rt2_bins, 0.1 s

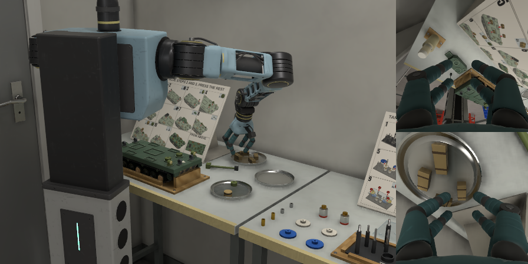R 532 -240 825, 22 22 -95, -70 71 0, 35, tips 18 -26 131, 19 26 131, -19 26 131, -19 -26 131. L 564 219 981, -22 -10 -97, 38 -93 0, 30, tips 19 23 131, 19 -23 131, -19 -23 131, -19 23 131. Base. Camera -1170 -738 1449, 89 34 -30, 36 -93 0

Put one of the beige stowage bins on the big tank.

0 128 128 126 128 128 128 197 128 129 128 128 128 128 128 128 128 128 128 128 128 128 128 128 128 128 188 128 128 128 128 128 128 128 128 128 128 128 128 128 128 128
